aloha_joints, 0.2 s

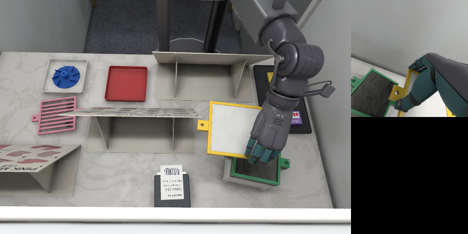R joints -8 103 249 -14 -69 27, 866 85 321, 0 4 -100, 95 -30 -1, 84, tips 15 -5 123, 21 93 122, 4 95 123, -13 98 120, -28 89 104. Torso joints 704. Base. Camera 1035 -166 902, -40 4 -92, 3 100 3
[-0.135, 1.789, 0.249, -0.245, -1.201, 0.470, 0.90, 0.015, -0.005, 0.123, 0.021, 0.093, 0.122, 0.004, 0.095, 0.123, -0.013, 0.098, 0.120, -0.028, 0.089, 0.104, 0.704, 0.000, 0.000, 0.000]

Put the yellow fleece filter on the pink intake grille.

[-0.062, 1.822, 0.232, -0.172, -1.211, 0.355, 0.75, 0.017, 0.062, 0.106, 0.020, 0.055, 0.120, 0.004, 0.073, 0.121, -0.012, 0.087, 0.121, -0.028, 0.089, 0.104, 0.704, 0.000, 0.000, 0.000]
